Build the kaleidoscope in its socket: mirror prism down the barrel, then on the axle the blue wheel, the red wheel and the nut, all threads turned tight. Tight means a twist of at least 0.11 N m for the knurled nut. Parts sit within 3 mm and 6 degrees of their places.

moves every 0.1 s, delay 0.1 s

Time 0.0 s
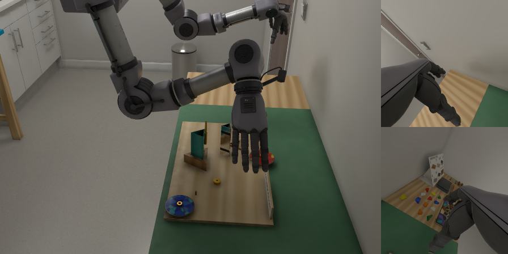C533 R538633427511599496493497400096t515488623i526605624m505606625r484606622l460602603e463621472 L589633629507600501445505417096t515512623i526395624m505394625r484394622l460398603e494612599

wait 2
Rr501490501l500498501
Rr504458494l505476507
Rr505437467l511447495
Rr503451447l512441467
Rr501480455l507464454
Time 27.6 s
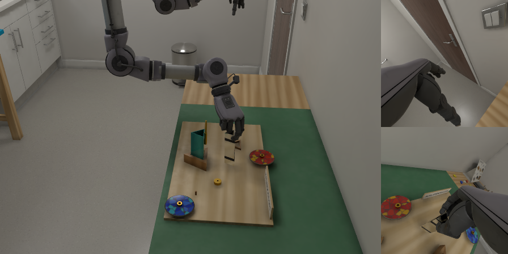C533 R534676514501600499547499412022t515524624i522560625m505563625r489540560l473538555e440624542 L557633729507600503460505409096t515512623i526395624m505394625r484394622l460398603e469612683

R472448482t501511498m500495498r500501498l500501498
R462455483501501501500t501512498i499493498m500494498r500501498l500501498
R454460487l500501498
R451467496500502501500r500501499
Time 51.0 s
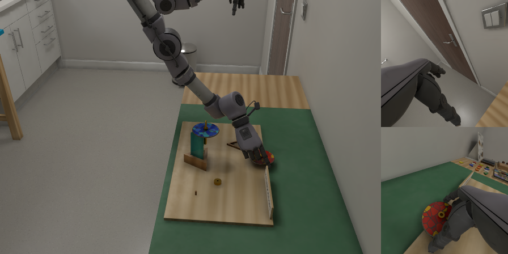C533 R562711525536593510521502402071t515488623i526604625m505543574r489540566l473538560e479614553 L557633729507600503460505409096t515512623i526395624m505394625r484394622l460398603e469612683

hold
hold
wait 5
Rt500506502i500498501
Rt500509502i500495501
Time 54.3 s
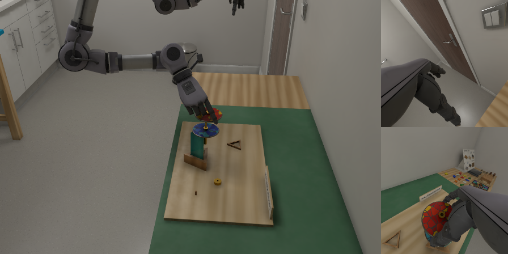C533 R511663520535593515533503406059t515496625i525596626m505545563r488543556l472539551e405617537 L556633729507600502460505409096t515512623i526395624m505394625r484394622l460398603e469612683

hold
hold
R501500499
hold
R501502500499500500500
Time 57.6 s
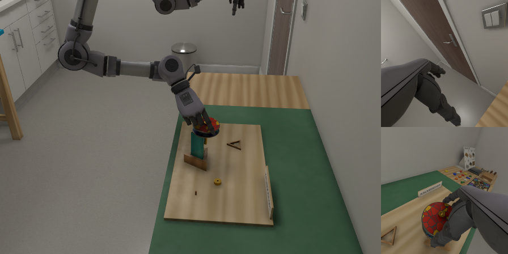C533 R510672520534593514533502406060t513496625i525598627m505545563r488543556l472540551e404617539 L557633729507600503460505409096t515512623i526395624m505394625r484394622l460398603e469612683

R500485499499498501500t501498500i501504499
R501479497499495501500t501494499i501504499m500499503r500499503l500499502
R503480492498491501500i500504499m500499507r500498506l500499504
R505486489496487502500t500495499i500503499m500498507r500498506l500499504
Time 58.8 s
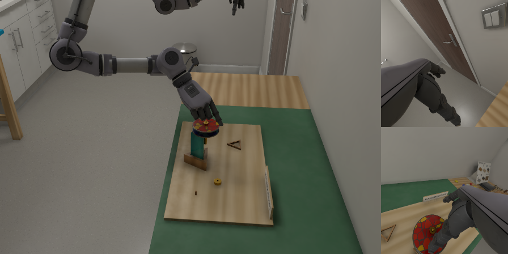C533 R512662514527595515557497418069t515488623i525601626m505543574r489540566l473537559e404611521 L557633729507600503460505409096t515512623i526395624m505394625r484394622l460398603e469612683

hold
Rm500500504
Rm500505522
Rm500527543
Ri501505498m500552543
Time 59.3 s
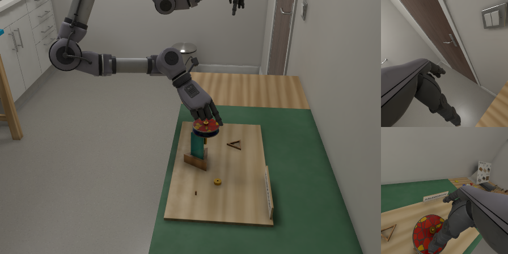C533 R512662514527595516557497418069t515488623i525601626m505543583r489540566l473537559e403610521 L557633729507600503460505409096t515512623i526395624m505394625r484394622l460398603e469612683

Rm500554525
Rm500533506
Rm500516500
hold
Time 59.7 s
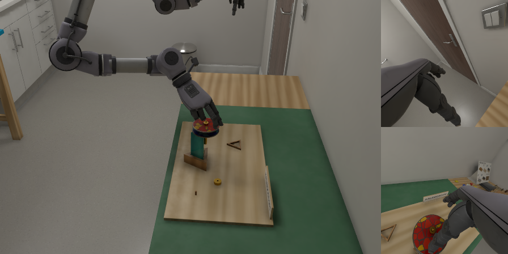C533 R512662514527595516557497418096t515488623i525601626m505600626r489540566l473537559e403610521 L557633729507600503460505409096t515512623i526395624m505394625r484394622l460398603e469612683

R500500499t500501501i500501500m500497500
R502500492499495501500t500505502i500498500m500491500
R504501482498490502500t500508502i499494500m500489500
R507501469497483504500t500510501i499491500m500490500
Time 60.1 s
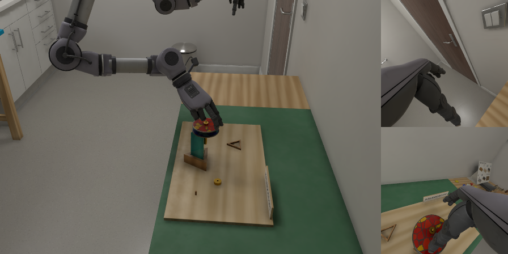C533 R513662514526595516559497419096t515490623i525601626m505600626r489540566l473537559e404609519 L557633729507600503460505409096t515512623i526395624m505394625r484394622l460398603e469612683

R510503463496478505500t500511500i499491499m500490500
R513507463495476505500i499491500m500489500
R514514468496477504500i499491500m500489500
R514524479496478504500t500502499i499490500m500489500
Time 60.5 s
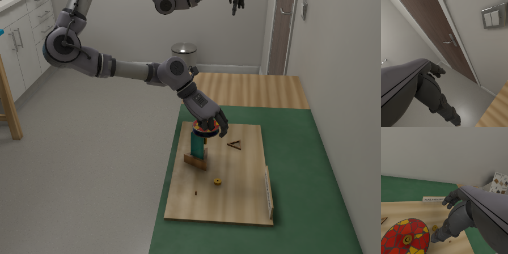C533 R516664500515598516580498440069t515504626i524588626m505587626r489540566l473537559e411595496 L557633729507600502460505409096t515512623i526395624m505394625r484394622l460398603e469612683

R512532485494477504500t500505500i499490500m500495500
R509539492493475503500t500508500i500496500m500495500
R506543497493474502500t499510500i500496500m500496500
R503543500493474502500t499510500i500497500
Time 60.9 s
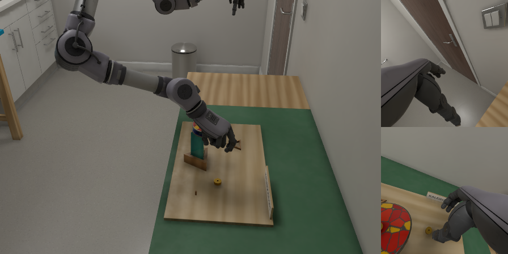C533 R521676493505599513595499469053t516509625i523577626m505577626r489540566l473537559e418600497 L557633729507600503460505409096t515512623i526395624m505394625r484394622l460398603e469612683

R501542502492474502500t500500499m500498499
R500540502492475501500t501504499i500495499m500497499r500500499l500500499
R500537502493477500500t500502500i500499500m500501500r500500501l500501500
R499532502496485500500t500502500m500501500r500500501l500500501
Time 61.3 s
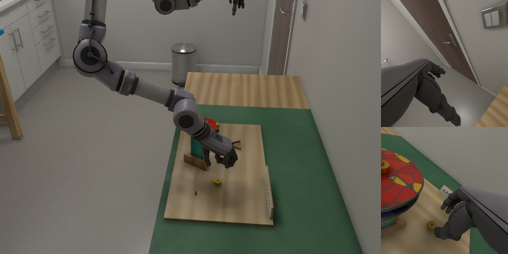C533 R521694492500600503600500505043t515515624i523573626m505573625r489540566l473537559e427608505 L557633729507600503460505409096t515512623i526395624m505394625r484394622l460398603e469612683

R499524501t500505500i500499500m500498500r500500499l500500499
R499513501t500502500i500501500m500501500r500499500l500499500
R500504500m500501500r500499500
Rr500500501l500500501
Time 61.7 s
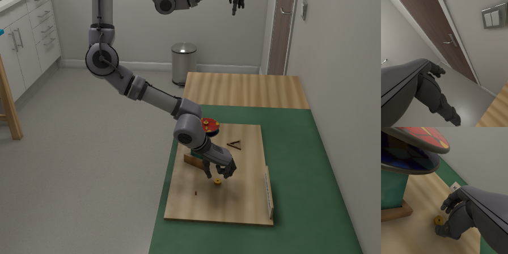C533 R521704493500600500598500517037t515520624i523573625m505572625r489540565l473537559e434611510 L557633729507600503460505409096t515512623i526395624m505394625r484394622l460398603e469612683

hold
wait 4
R500501500
R500504499
R501505498
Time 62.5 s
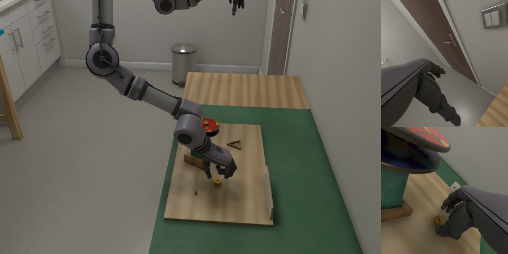C533 R521704493500600500598500518039t515520624i523574626m505574625r489540566l473537560e434612510 L557633729507600503460505409096t515512623i526395624m505394625r484394622l460398603e469612683

R501506498
R500506499500499500500
R500506499
R500505499
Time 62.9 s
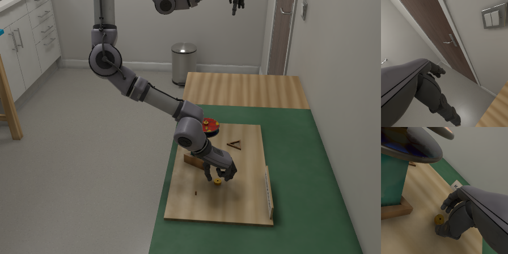C533 R521707492500600500598500518039t515520624i523574626m505574625r489540566l473537560e436612511 L557633729507600503460505409096t515512623i526395624m505394625r484394622l460398603e469612683

R500506499
R500506500
R500506500
R500506500
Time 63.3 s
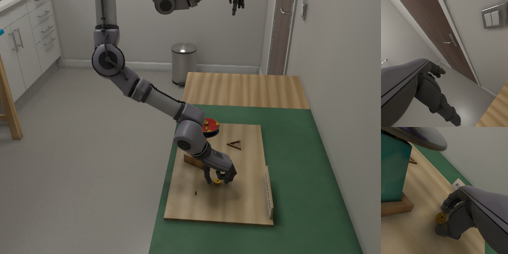C533 R521709492500600500598500518039t515520624i523574626m505574625r489540566l473537560e438613512 L557633729507600503460505409096t515512623i526395624m505394625r484394622l460398603e469612683

R500505500
hold
R499500500
hold
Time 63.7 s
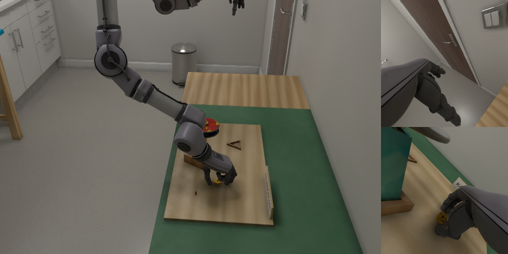C533 R522710492500600500598500518040t515519624i523573625m505574625r489540566l473537560e439613512 L557633729507600503460505409096t515512623i526395624m505394625r484394622l460398603e469612683

Rt500501500
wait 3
Rt500503500i500496500m500497500
Rt500505500i499494500m500496500
Rm500496500
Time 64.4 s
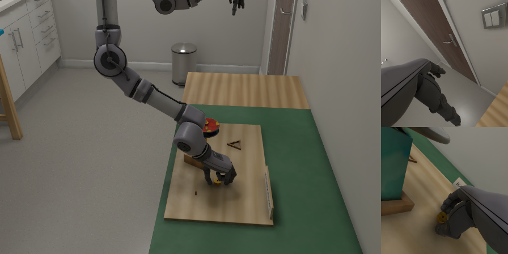C533 R521710492500600500598500518036t515522624i523572626m505572625r489540566l473537560e439613512 L557633729507600502460505409096t515512623i526395624m505394625r484394622l460398603e469612683

Rt500504500i499494500m500496500
Rt500504500i499494500m500496500
Rt500504500i499494499m500496500
Rt500504500i499493499m500496500
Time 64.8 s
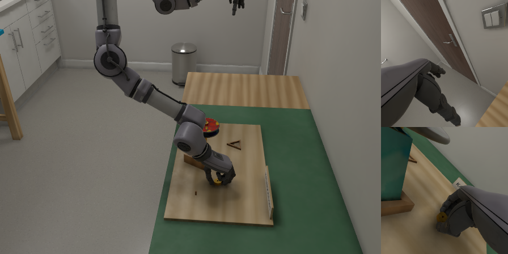C533 R521710492500600500598500518024t515527624i522565626m505567625r489540566l473537560e439613512 L557633729507600503460505409096t515512623i526395624m505394625r484394622l460398603e469612683

Rt500499500i500499500m500496500
Rm500496500
Rm500495501
Rm500495500
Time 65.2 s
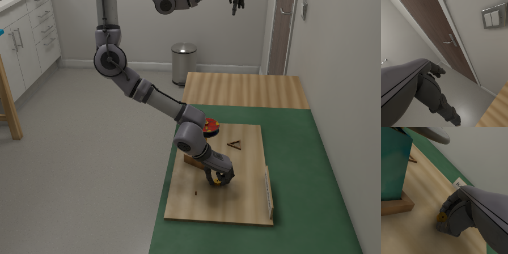C533 R521710492500600500598500518022t515526625i522564626m505562625r489540566l473537560e439613512 L557633729507600502460505409096t515512623i526395624m505394625r484394622l460398603e469612683

Rt500501500m500497500
Rt500508499i500496499m500499499r500500499l500500499
Rt500512497i499494498m500498498r500500497l500500497
Rt501514496i499493498m500496497
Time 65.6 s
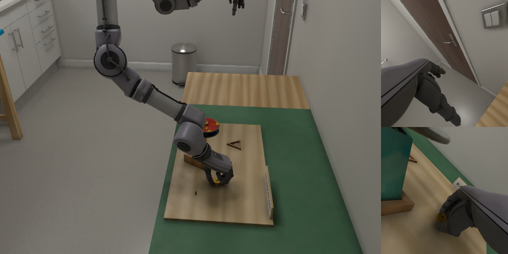C533 R521710492500600500598500518019t515527625i522563625m505560625r489540566l473537559e439613512 L557633729507600502460505409096t515512623i526395624m505394625r484394622l460398603e469612683

Rm500495498r500500497l500500497
R500494500i499492498m500494498r500500497
R500484500t501512497r500500497l500500498
R501476501500497500500r500500497l500500498
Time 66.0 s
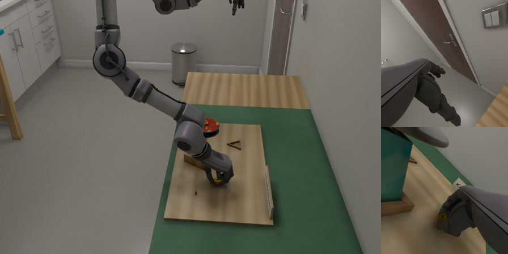C533 R521709492500600500598500518017t515529624i522563626m505559625r489540562l473537556e438613512 L557633729507600503460505409096t515512623i526395624m505394625r484394622l460398603e469612683

R502473505500491499500t501513497r500501497l500500498
R504467510500484499500t502514496i499491497r500501497l500501498
R506459514500477500500l500501498
R508451516500472500500r500501498
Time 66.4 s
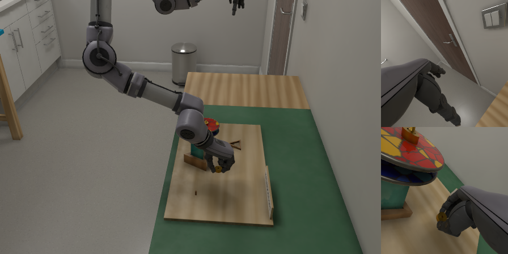C533 R522696495501600499594500533017t515529624i522562625m505559625r488541558l473538553e433609506 L557633729507600502460505409096t515512623i526395624m505394625r484394622l460398603e469612683

R508448517500471500500
R506448518501471501500r500501499l500501499
R504449518501471501500
R498452521501471500500
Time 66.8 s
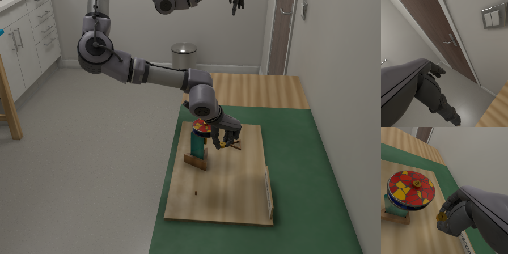C533 R525676502500600499574500568017t515529624i522562625m505559625r488542556l473539552e433598494 L557633729507600502460505409096t515512623i526395624m505394625r484394622l460398603e469612683

R488459526501472500500
R479470530501474501500
R475479534501474501500
R478488529501478500500
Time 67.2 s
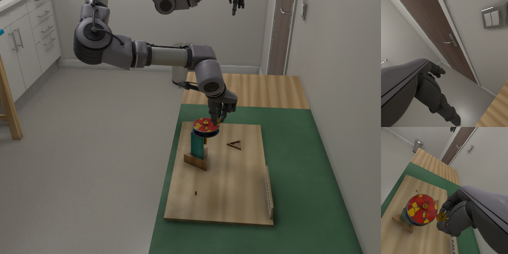C533 R519661513501600499543500590017t515529624i522562625m505559625r488542556l472539551e435587485 L557633729507600502460505409096t515512623i526395624m505394625r484394622l460398603e469612683

R484497520501486500500
R492502510500493500500
hold
R500501501
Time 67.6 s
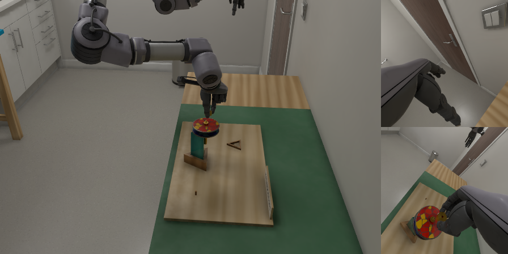C533 R513659520501600499526500597017t515529624i522562625m505559625r488542556l472539551e434587484 L557633729507600503460505409096t515512623i526395624m505394625r484394622l460398603e469612683

hold
R500500500
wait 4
R499501500
R498503500
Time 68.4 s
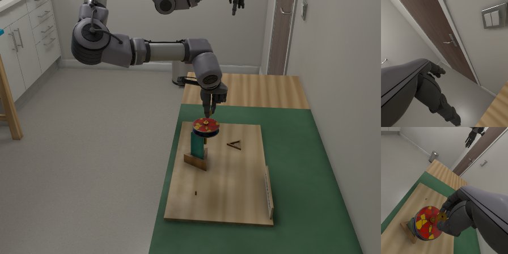C533 R514660520501600500526500597017t515529624i522562625m505559625r488542556l472539551e434588485 L557633729507600503460505409096t515512623i526395624m505394625r484394622l460398603e469612683

R498505501500500501500
R498506501
R498506501
R498505500
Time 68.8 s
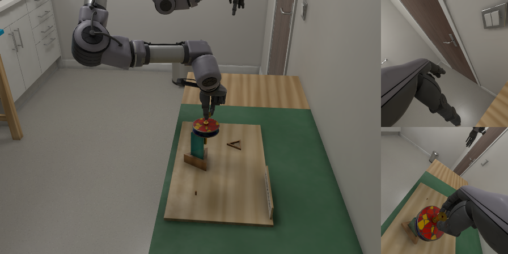C533 R513662521500600500526500597017t515529624i522562625m505559625r488542556l472539551e433589486 L557633729507600503460505409096t515512623i526395624m505394625r484394622l460398603e469612683

R498505500
R499506501
R499506501
R499506501501500500500
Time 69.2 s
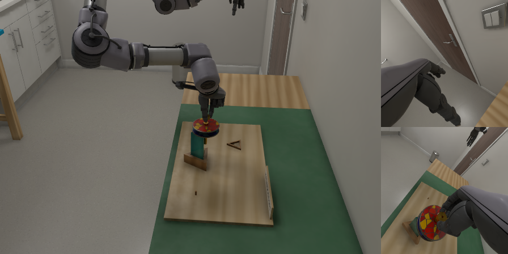C533 R512664521500600500526500597017t515529624i522562625m505559625r488542556l472539551e432591488 L557633729507600503460505409096t515512623i526395624m505394625r484394622l460398603e469612683

R500505500
R500505500
R500505500
hold
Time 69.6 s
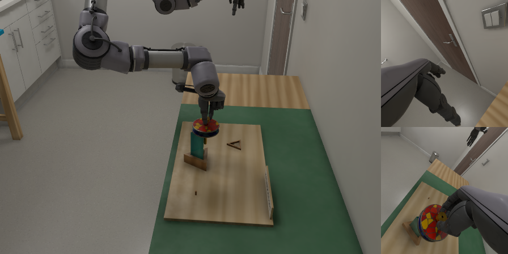C533 R512666521500600501526499597017t515529624i522562625m505559625r488542556l472539551e432594489 L557633729507600503460505409096t515512623i526395624m505394625r484394622l460398603e469612683

R500499500
R499499500
hold
hold
hold
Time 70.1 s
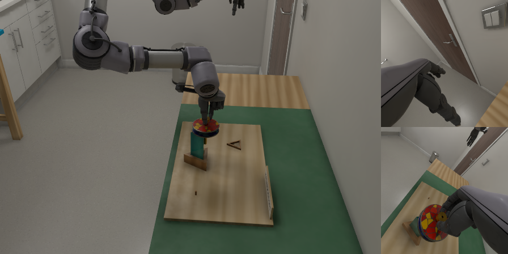C533 R512666521500600501526499597017t515529624i522562625m505559625r488542556l472539551e432594489 L557633729507600502460505409096t515512623i526395624m505394625r484394622l460398603e469612683

hold
R500500499500511500500
R500500499499524501500
R499501499499536501500
R500501500499543500500
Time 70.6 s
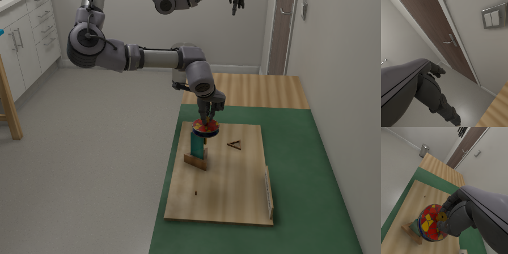C533 R512666521499600500546501589017t515529624i522562625m505559625r488542556l472539551e429591488 L557633729507600502460505409096t515512623i526395624m505394625r484394622l460398603e469612683

R500500501500545499500
R500500501500545499500
R500500501500548499500
R500500501499551499500
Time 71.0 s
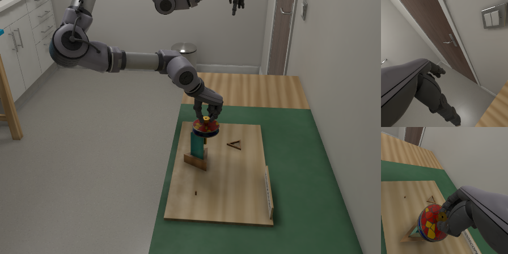C533 R512666521499600500589501545017t515528624i522562625m505559625r488542556l472539551e417593492 L557633729507600502460505409096t515512623i526395624m505394625r484394622l460398603e469612683

R500500501499553499500
R501500500499553500500
R501500500499553500500
R500500501499553500500
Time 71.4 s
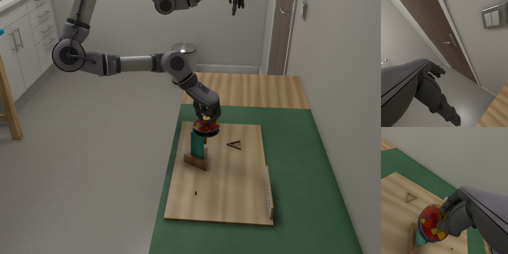C533 R512666521499600501596501472017t515528624i522562625m505559625r488542556l472539551e407610516 L557633729507600503460505409096t515512623i526395624m505394625r484394622l460398603e469612683

R500500501499554500500
R500500501499554501500
R501500501499553501500
R501500501499552501500
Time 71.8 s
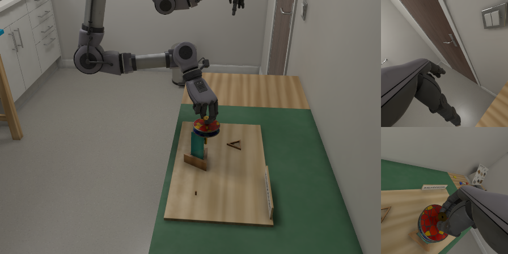C533 R512666520500600501551501414017t515529624i522562625m505559625r488542556l472539551e415621542 L557633729507600503460505409096t515512623i526395624m505394625r484394622l460398603e469612683

R500500500499553501500
R500500500500552501500
R500499501500545501500
R500499501500533501500
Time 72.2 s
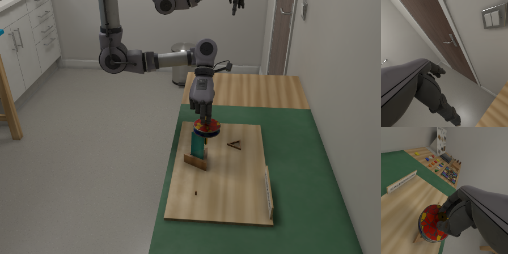C533 R512666520501600501481501402017t515529624i522562625m505559625r488542556l472539551e433625552 L557633729507600503460505409096t515512623i526395624m505394625r484394622l460398603e469612683

R500499501500519501500
R501499500500508501500
hold
Rt503514496r500501500l500501499
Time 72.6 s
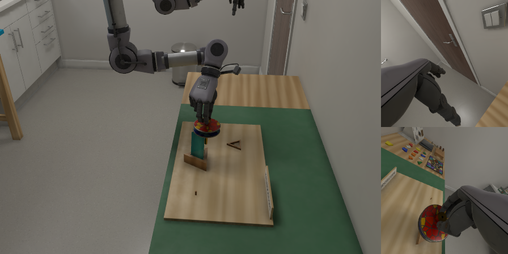C533 R512666521500600500458500409017t515529624i522562625m505559625r488542556l472539551e442625552 L557633729507600503460505409096t515512623i526395624m505394625r484394622l460398603e469612683

R500500500t503511498i499493498m500497499
R500500500500498500500t501504499i500498499m500499499r500500499l500500501
R500500500500495500500t499500500i500501500m500501500r500499500l500499501
R499500500500487500500t499500500
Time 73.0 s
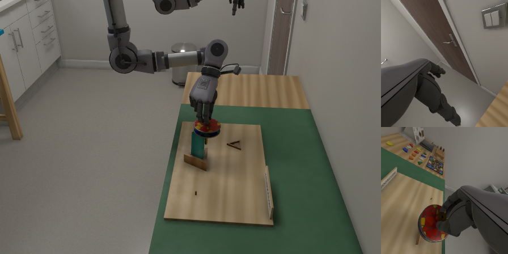C533 R512666520500600500460500408018t515528624i522563625m505559625r488543556l472540551e442625552 L557633729507600502460505409096t515512623i526395624m505394625r484394622l460398603e469612683

R498500500500478500500t499499500m500501500
R498500500500464500500i500501500m500501500
R499500500500452500500t500497500i500503500m500503500
R499500500501447500500t500494499i501506499m500508500r500499503l500499502
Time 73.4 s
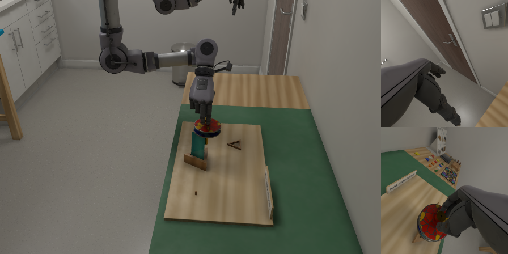C533 R512666520499600500498500400021t515526624i522565626m505561625r488542556l472539552e433625552 L557633729507600502460505409096t515512623i526395624m505394625r484394622l460398603e469612683

R500500500501446499500t500496500i501506499m500508500r500499505l500499504
R500500500500444499500t500499500m500506500r500499505l500499505
R500500500500443499500t500502500i500501500r500499506l500499505
R500500500501445499500i500499500r500499505
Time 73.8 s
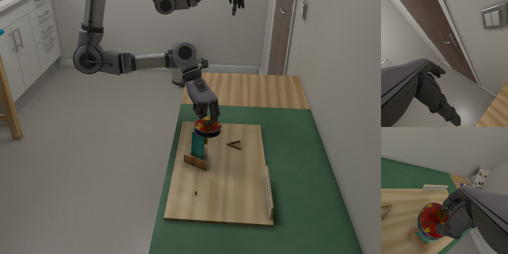C533 R511666520499600499569500428033t515522624i523572625m505569625r489541561l473538556e415621542 L557633729507600502460505409096t515512623i526395624m505394625r484394622l460398603e469612683

R500499500501446499500l500500502
R500500500501445500500
R500500500501444500500r500500501l500500501
R500499499502445500500
